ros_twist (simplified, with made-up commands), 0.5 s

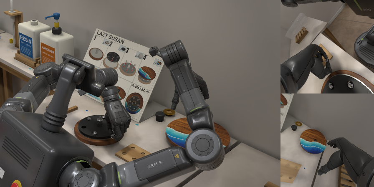R 560 -170 245, 0 0 -100, 100 0 0, 96, tips 15 -12 123, 21 106 124, 4 106 125, -13 107 122, -28 104 102. L 425 26 51, 1 0 -100, 20 98 0, 4, tips 18 -32 106, 18 -60 108, 7 -44 66, -9 -40 58, -21 -40 53. Camera -443 -940 890, 64 63 -45, 72 -69 7

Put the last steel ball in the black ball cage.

right_twist: {linear: {x: 0.000, y: 0.001, z: 0.000}, angular: {x: 0.00, y: 0.00, z: 0.00}}
right_gripper: {position: 0.096}
right_thumb: {thumb_x: 0.000, thumb_y: 0.000, thumb_z: 0.000}
right_index: {index_x: 0.000, index_y: 0.000, index_z: 0.000}
right_middle: {middle_x: 0.000, middle_y: 0.000, middle_z: 0.000}
right_ring: {ring_x: 0.000, ring_y: 0.000, ring_z: 0.000}
right_little: {little_x: 0.000, little_y: 0.000, little_z: 0.000}
left_twist: {linear: {x: -0.030, y: 0.214, z: 0.027}, angular: {x: 0.00, y: 0.00, z: -0.43}}
left_gripper: {position: 0.000}
left_thumb: {thumb_x: 0.000, thumb_y: 0.000, thumb_z: 0.000}
left_index: {index_x: 0.000, index_y: 0.000, index_z: 0.000}
left_middle: {middle_x: 0.000, middle_y: -0.002, middle_z: -0.004}
left_ring: {ring_x: -0.002, ring_y: -0.002, ring_z: -0.001}
left_little: {little_x: -0.001, little_y: -0.002, little_z: -0.002}
